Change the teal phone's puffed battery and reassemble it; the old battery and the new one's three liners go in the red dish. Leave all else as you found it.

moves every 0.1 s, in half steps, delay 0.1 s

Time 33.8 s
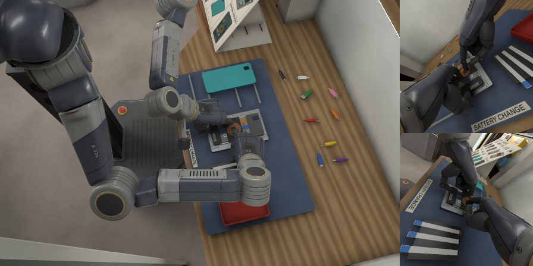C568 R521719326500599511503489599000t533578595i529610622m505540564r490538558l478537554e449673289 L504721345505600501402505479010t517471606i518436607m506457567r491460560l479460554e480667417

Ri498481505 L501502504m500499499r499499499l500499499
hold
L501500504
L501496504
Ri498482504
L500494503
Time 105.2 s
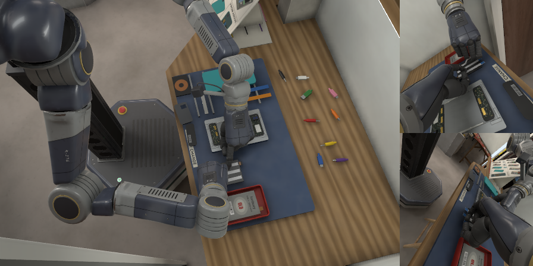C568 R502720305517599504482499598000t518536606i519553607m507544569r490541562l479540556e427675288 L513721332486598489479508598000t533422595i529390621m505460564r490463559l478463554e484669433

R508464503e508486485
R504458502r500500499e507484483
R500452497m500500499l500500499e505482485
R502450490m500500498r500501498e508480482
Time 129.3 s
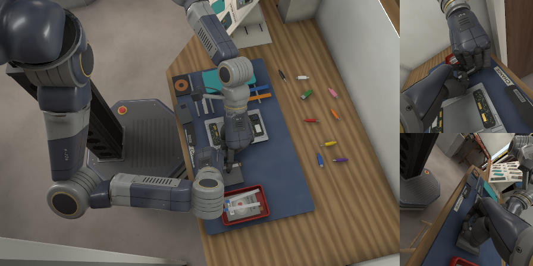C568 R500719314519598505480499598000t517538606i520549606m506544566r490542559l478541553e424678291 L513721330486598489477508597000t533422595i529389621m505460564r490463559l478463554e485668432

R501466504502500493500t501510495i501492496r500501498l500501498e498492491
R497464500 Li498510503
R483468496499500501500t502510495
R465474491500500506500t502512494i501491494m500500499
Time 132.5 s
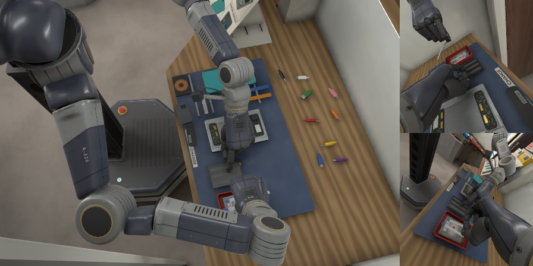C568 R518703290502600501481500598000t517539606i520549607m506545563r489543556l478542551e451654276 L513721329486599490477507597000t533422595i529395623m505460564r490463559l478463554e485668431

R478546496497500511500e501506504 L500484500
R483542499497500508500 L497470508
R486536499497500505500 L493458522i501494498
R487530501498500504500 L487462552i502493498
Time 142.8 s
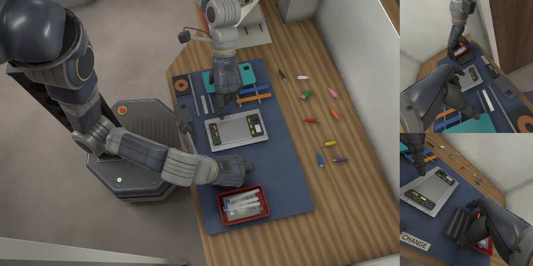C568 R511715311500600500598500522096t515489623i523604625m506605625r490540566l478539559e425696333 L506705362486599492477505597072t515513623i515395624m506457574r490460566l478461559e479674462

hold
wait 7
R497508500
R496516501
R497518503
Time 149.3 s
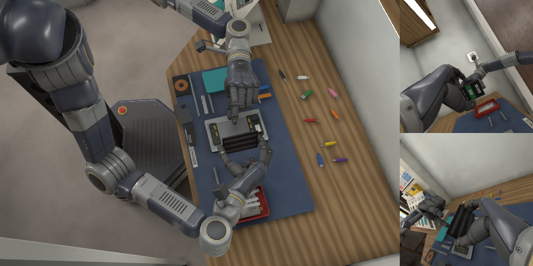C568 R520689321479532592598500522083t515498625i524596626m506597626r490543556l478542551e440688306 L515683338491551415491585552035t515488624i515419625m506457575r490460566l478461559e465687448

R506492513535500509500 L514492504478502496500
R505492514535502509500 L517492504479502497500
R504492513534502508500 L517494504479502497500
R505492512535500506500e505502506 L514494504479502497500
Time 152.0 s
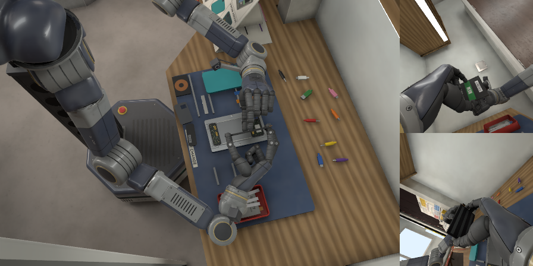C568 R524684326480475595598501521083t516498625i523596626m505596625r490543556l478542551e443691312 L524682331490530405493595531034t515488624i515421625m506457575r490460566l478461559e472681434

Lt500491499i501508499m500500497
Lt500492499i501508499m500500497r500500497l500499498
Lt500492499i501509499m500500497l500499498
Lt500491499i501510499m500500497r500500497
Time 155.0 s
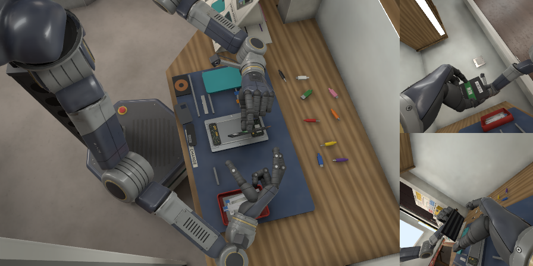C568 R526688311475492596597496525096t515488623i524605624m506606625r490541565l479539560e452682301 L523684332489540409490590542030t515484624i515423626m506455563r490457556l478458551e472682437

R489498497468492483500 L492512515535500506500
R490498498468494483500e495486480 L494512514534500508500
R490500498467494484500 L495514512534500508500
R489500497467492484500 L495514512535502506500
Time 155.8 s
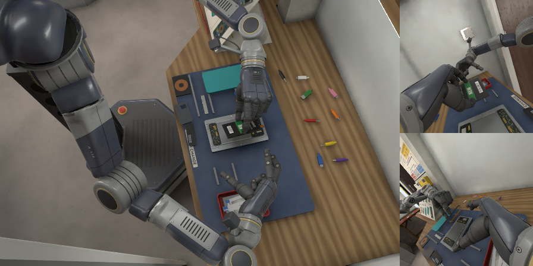C568 R522691309470545584591488540096t515488623i524605624m506606625r490541565l479539560e450678294 L521692338481579442482555581030t515484624i515423626m506455563r490457556l478458551e481674450

R489500499467492484500 L494514511535500506500
R487500498468492483500 L494514511535500506500
R489500499468492483500 L492516512535500509500
R489500499468494483500 L494520511535500509500
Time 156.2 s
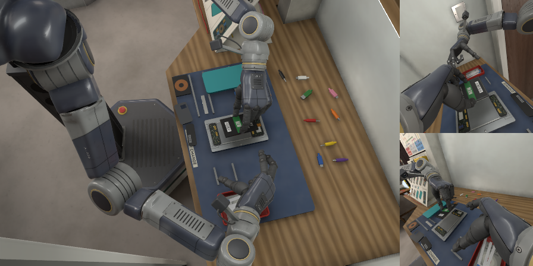C568 R520692307472568568587487548096t515488623i524605624m506606625r490541565l479539560e447678293 L520696341476591466480530593030t515484624i515423626m506455563r490457556l478458551e489664450

R487502501468494483500e480500496 L494524511536500508500
R487502501468492483500 L492534509532500506500
R487502501468492485500 L494554508525500504500e507484469
R487502501468492485500 L495560507515500502500
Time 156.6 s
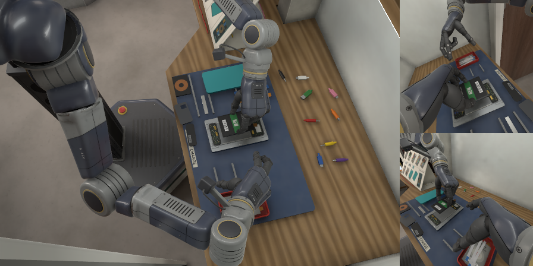C568 R518694306479585547582489556096t515488623i524605624m506606625r490541565l479539560e442678293 L519704344471595489479504598030t515483624i515423626m506455563r490457556l478458551e494656444

R487502501468492483500 L498550504
R489504502468492483500 L497534503
R487504501468494483500
R486502502470494484500
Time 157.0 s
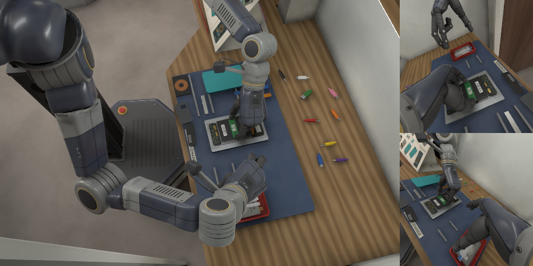C568 R516696305488596524578494563096t515488623i524605624m506606625r490541565l479539560e438680294 L519714344470595494479500598030t515483624i515423626m506455563r490457556l478458551e493658441

R487504501471494486500
R490504501475494487500 L499498501500500500500
R491502502484494491500
R494500502489496494500
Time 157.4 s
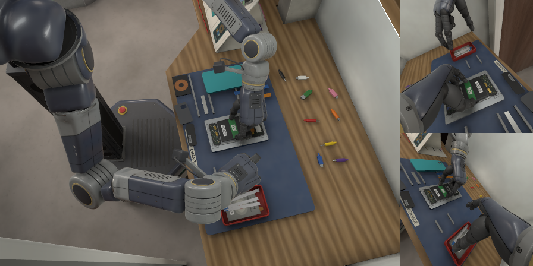C568 R515697304498600504575499567096t515488623i524605624m506606625r490541565l479539560e434683297 L519714344470595494479500598030t515483624i515423626m506455563r490457556l478458551e493658441

Re495498497
R497498500
hold
hold
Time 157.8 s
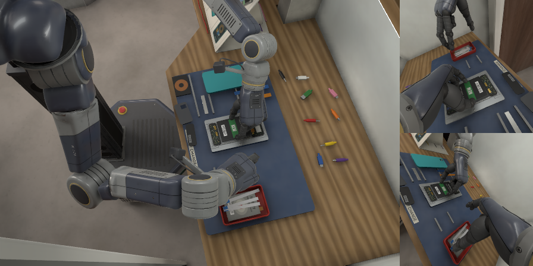C568 R514697303500600500574500568096t515488623i524605624m506606625r490541565l479539560e432683298 L519714344470595494479500598030t515483624i515423626m506455563r490457556l478458551e493658441

L499504501500502500500
L499508501
L499508501500502500500
L499506501
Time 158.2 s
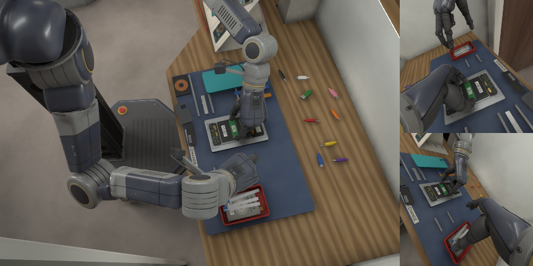C568 R514697304500600500574500568096t515488623i524605624m506606625r490541565l479539560e432683297 L519715344470595494480500598030t515483624i515423626m506455563r490457556l478458551e492659440

L497508503
L499510501
L500514503
L498518504
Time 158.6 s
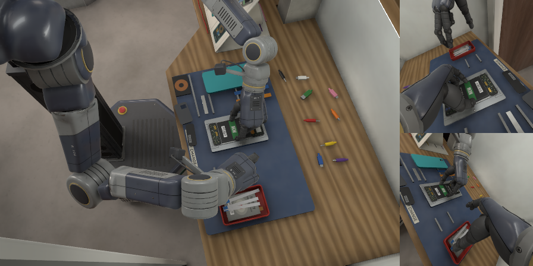C568 R514697304500600500574500568096t515488623i524605624m506606625r490541565l479539560e432683297 L519716344470595494480500598030t516484624i515423626m506455563r490457556l478458551e492659439

L498522504
L498524504
hold
hold
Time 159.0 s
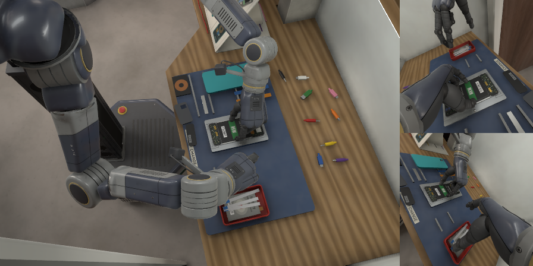C568 R514697304500600500574500568096t515488623i524605624m506606625r490541565l479539560e432683298 L519716344470595493480501598031t517485624i516424625m506455563r490457556l478458551e492659438

L497516505t499482498i501515498m500501501r500501500l500500501
L497512505t498498502i499499502m500501505r500500503
L497506505t498516501i499483501m500500507r500504506l500501504
L496504504t498523499i499477500m500501509r500502505l501502505
L496502504t498527497i499471497m500501507r500501503
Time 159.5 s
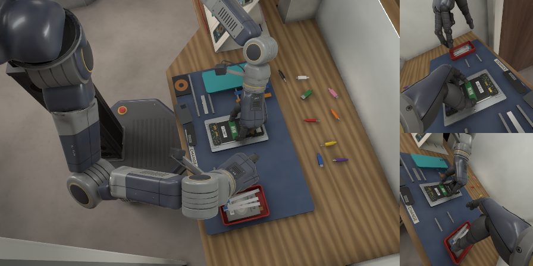C568 R514697304500600500574500568096t515488623i524605624m506606625r490541565l479539560e432683297 L519716344470595494480500598031t517485626i516424627m506456567r490458559l478458553e492659439

L494492502t499515497r500500502l500501502
L496488504t500504499i500496499r500500502l500500502
L497488503t500499500r500500502l500500502
L499486501t500498501i500501501r500500502
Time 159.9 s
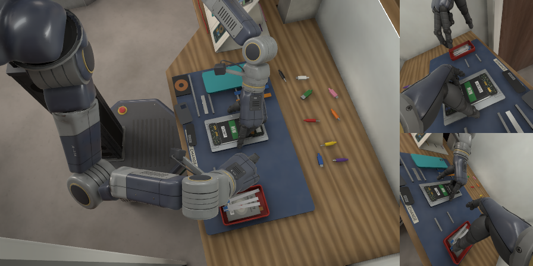C568 R514697303500600500574500568096t515488623i524605624m506606625r490541565l479539560e432683297 L519716344470595494480500598069t515510623i515397625m506457574r490460563l478460557e492659439

L499482501r500500502l500500501
L500484506500494500500r500500502e505492512
L502490511499484501500e504496526
L506496519496476501500l501501501
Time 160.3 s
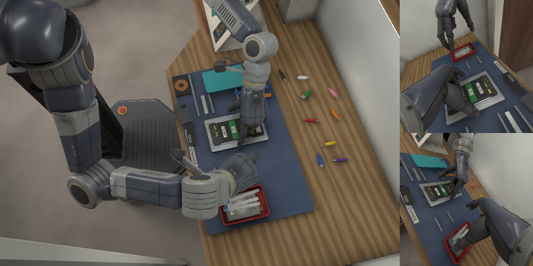C568 R514697303500600500574500568096t515488623i524605624m506606625r490541565l479539560e432683297 L519713344470595494478500598066t515509624i515399625m506457574r490460566l478460559e493658441

L507498523496470501500
L509498525497466503500
L507500526497466503500
L509500525496464501500
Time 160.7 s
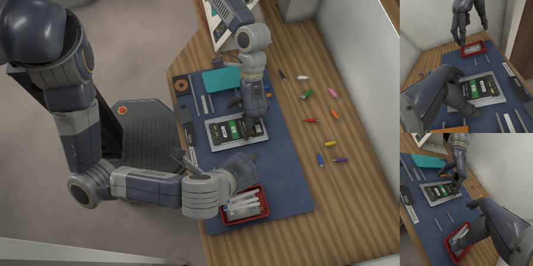C568 R514697304500600500574500568096t515488623i524605624m506606625r490541565l479539560e432683297 L521712348471594485457501590066t515508624i515398625m506457574r490460566l479461560e492660450

L509500525497464503500
L507500526497464503500e492502534
L507498526496464501500
L509498525496464501500
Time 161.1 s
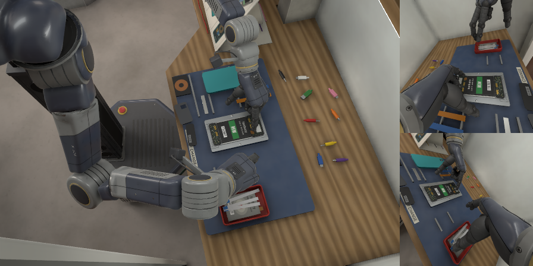C568 R514697304500600500574500568096t515488623i524605624m506606625r490541565l479539560e432683297 L523712353475593475434503575066t515508624i515398625m506457574r490460566l479461560e490662459

L509500525497464503500
L509500525497466503500
L509500525496464504500
L507500523496464504500
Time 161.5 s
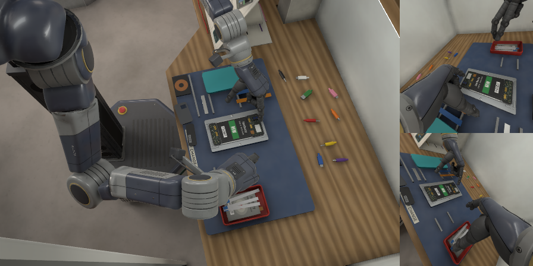C568 R514697304500600500574500568096t515488623i524605624m506606625r490541565l479539560e432683297 L526712358482592466416504555066t515508624i515398625m506457574r490460566l479461560e485666464

L509500525497464503500e476526506
L509498525497464500500e477524502
L507498523496464501500
L506500524497464503500
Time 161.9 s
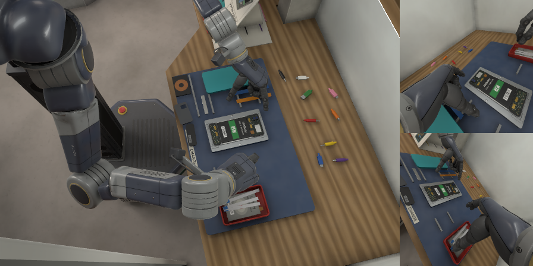C568 R514697304500600500574500568096t515488623i524605624m506606625r490541565l479539560e432683297 L529712363491591459404503529066t515508624i515398625m506457574r490460566l479461560e479673465

L507500526497464503500
L507500523496464501500
L507500523496466501500
L506500522497468503500e491510487
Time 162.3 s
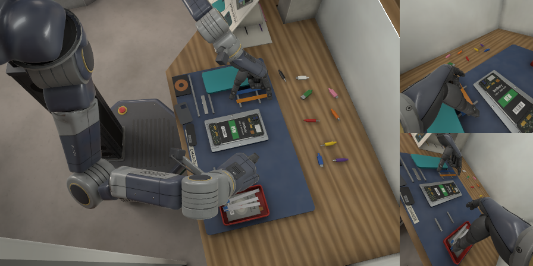C568 R514697304500600500574500568096t515488623i524605624m506606625r490541565l479539560e432683297 L531712368501589455400502502066t515508624i515398625m506457574r490460566l479461560e473679464

L506504519499470501500e495506488
L504516513499480501500
L501526507499490501500
L498518504500496500500
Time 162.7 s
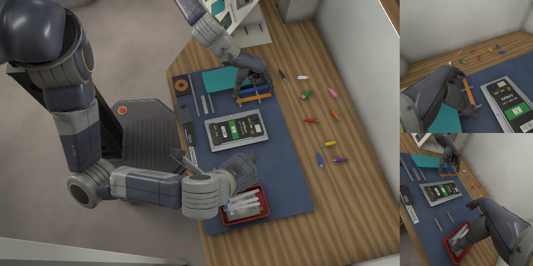C568 R514697304500600500574500568096t515488623i524605624m506606625r490541565l479539560e432683297 L533714371509588454402500481066t515508624i515398625m506457574r490460566l479461560e470681462

hold
hold
L499498501
hold
L504508502
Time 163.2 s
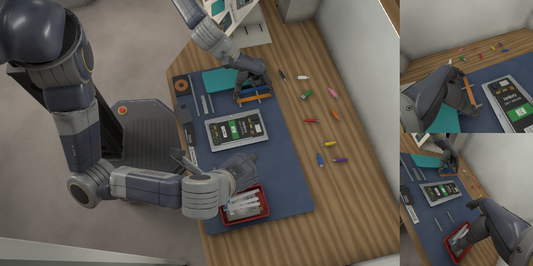C568 R514697304500600500574500568096t515488623i524605624m506606625r490541565l479539560e432683297 L533716372510588454402500479066t515508624i515398625m506457574r490460566l479461560e469682461

L507516502500502500500
L504516502
L500512503
L499504501
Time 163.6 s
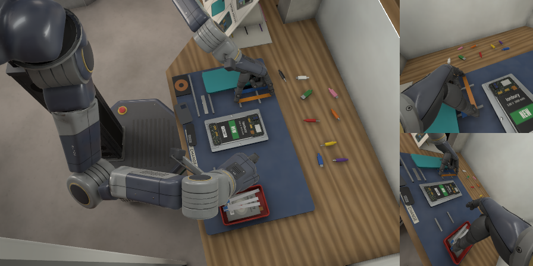C568 R514697304500600500574500568096t515488623i524605624m506606625r490541565l479539560e432683297 L535719372509588454402500480066t515509624i515398625m506457574r490460566l479461560e469682461

hold
hold
Lt500495500i500507501
Lt500488500i500508501
hold
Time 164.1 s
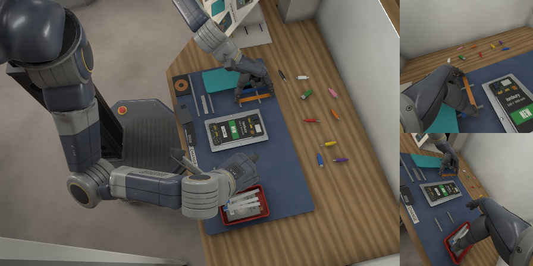C568 R514697304500600500574500568096t515488623i524605624m506606625r490541565l479539560e432683297 L535720372509588454402500480066t515509624i515399625m506457574r490460566l479461560e469682461

Lt499494500i500506500
Lt499501500i500506500
Lt499494501i500505501
Lt499488501i500509502m500500498r500500498l500500498
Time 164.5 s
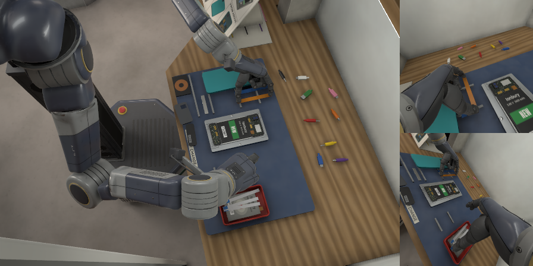C568 R514697304500600500574500568096t515488623i524605624m506606625r490541565l479539560e432683297 L535720371509588454402500480058t516503624i516404625m506457574r490460566l479461560e469682461

Lt500482501i500513502m500500497r500500497
Lt500482501i500515502m500500497l501500497
Lm500500497r500500497
Lm500500497r500500497l501499497
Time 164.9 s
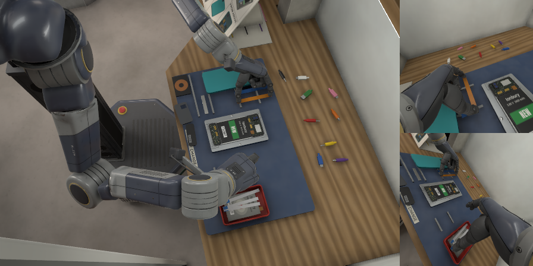C568 R514697304500600500574500568096t515488623i524605624m506606625r490541565l479539560e432683297 L535719371509588454402500480057t516502624i516404626m506456571r490460563l479461557e469682461

Li500515501m500500497r500500497
hold
Lm500500497r500500497l500500498
hold
Lm500500497r500499497l500500498
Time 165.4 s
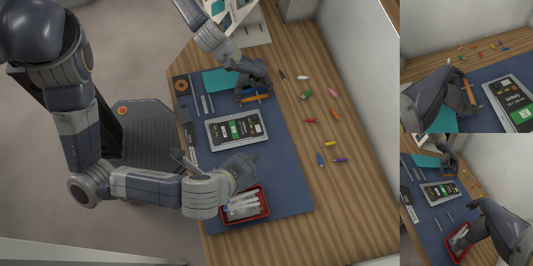C568 R514697304500600500574500568096t515488623i524605624m506606625r490541565l479539560e432683297 L535719371509588454402500480057t516502624i516404625m506456567r490460560l479460554e469682461

hold
Lm500499498l500499499
L497500503m500499498r499499499
L497498503
L499494501
L499488501r500499499l500499499
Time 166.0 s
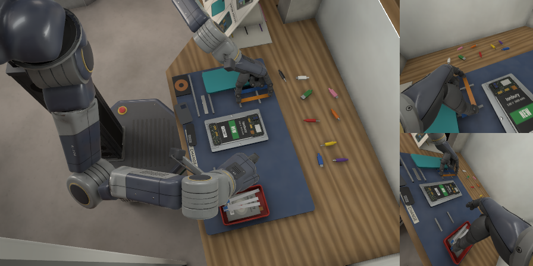C568 R514697304500600500574500568096t515488623i524605624m506606625r490541565l479539560e432683297 L535719372509588454402500480057t516502624i516404625m506455563r490458557l479459552e469683461

L499474501
L495464497
L480468480e518490490
L464478460e518492476
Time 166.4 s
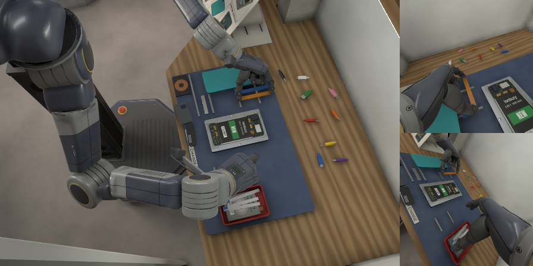C568 R514697304500600500574500568096t515488623i524605624m506606625r490541565l479539560e432683297 L534715371509588454402500480057t516502624i515403625m506455563r490458556l478458551e470682461

L452488443e515496460
L447494435e513498451
L446498436e510498448
L451498442500498500500e510496451
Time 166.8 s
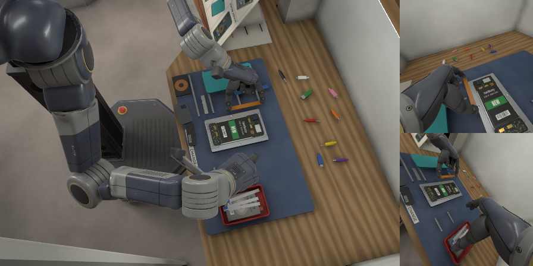C568 R514697303500600500574500568096t515488623i524605624m506606625r490541565l479539560e432683297 L525712359509589454402500480057t516502624i515403625m506455563r490458556l478458551e474681453

L464506460e505496463
L477512477
L489508491
hold
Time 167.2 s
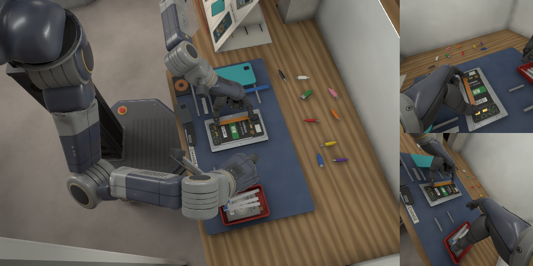C568 R514697303500600500574500568096t515488623i524605624m506606625r490541565l479539560e432683297 L517713350510589455402500479057t516502624i515403625m506455563r490458556l478458551e475680445

hold
L499506501499502499500
L500512500499504499500
L500512503
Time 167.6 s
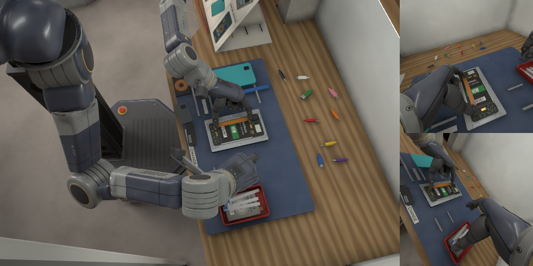C568 R514697304500600500574500568096t515488623i524605624m506606625r490541565l479539560e432683297 L517714349510588454402500479057t516502624i515403625m506455563r490458556l478458551e474680445

L498508504
L498508504
L500508503
L498512504
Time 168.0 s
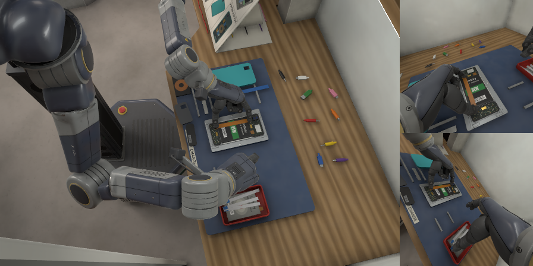C568 R514697304500600500574500568096t515488623i524605624m506606625r490541565l479539560e432683297 L517716349509588454402500481057t516502624i515404625m506455563r490458556l478458551e473681445

L498518504
L498520504
L498522504
hold
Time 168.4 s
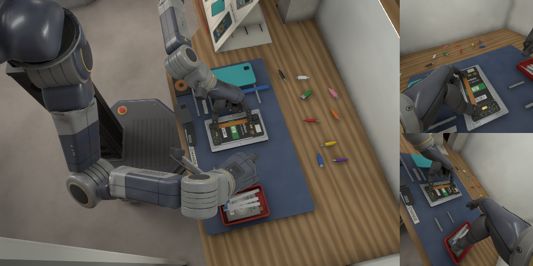C568 R514697304500600500574500568096t515488623i524605624m506606625r490541565l479539560e432683298 L517717350510588453402501481058t518502624i516404625m506455563r490458556l478458551e473682446

hold
L499514501t497484501i499512501m500500501r500499500l500500501
L500508500t497493502i499505502m500501505r500501504l500500503
L500504500t497502501i499497500m500499507r500502508l501502506
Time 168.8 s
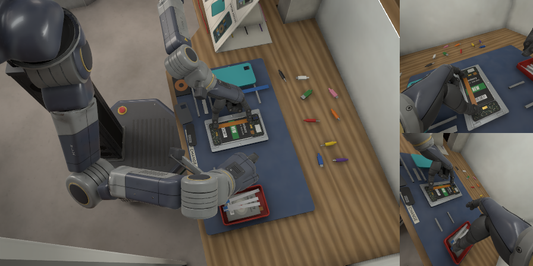C568 R514697304500600500574500568096t515488623i524605624m506606625r490541565l479539560e433683297 L517717350510588453402501481058t518502624i516404626m506456564r490457556l478458551e473682446

L500502500t497506500i499494499m500501509r500501506l501502507
L497500500t497506499i499492498m500500506r500500503
L497496500t498506498i499492498m500501504r500500502l500501503
L496492501t498505498i499494498r500500502
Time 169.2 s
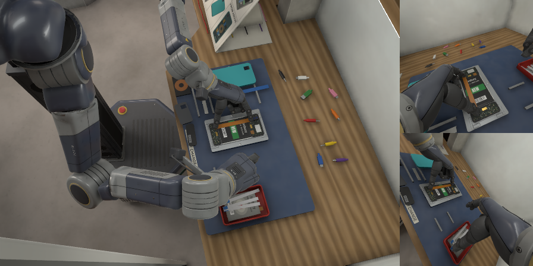C568 R514697304500600500574500568096t515488623i524605624m506606625r490541565l479539560e432683297 L517716349509588454402500481064t516506625i515399625m506456573r490459563l479460558e473681445

L497488503t498504499r500500502
L500484503t499500500r500500502e511492501
L501484504t500498501i500502501r500501501
L506486516t501498501
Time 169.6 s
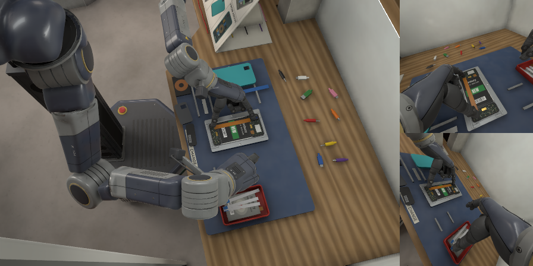C568 R514697304500600500574500568096t515488623i524605624m506606625r490541565l479539560e432683297 L518714349509588454402500481069t514510624i515395624m506457574r490459566l479461559e474681445

L512490532
L521496554
L530498570500498500500
L537498577e481506557
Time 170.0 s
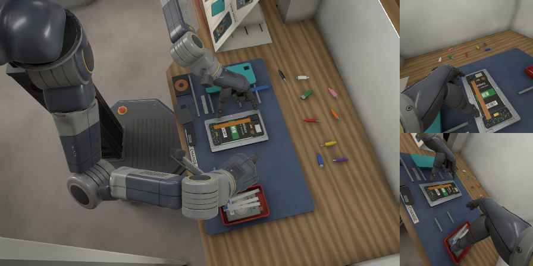C568 R514697303500600500574500568096t515488623i524605624m506606625r490541565l479539560e432683297 L522712358509588454402500480067t515509624i515398625m506457574r490460566l479461559e473682451

L539500580e481502557
L535500576e479502551
L529504565500498500500e479502540
L517516541
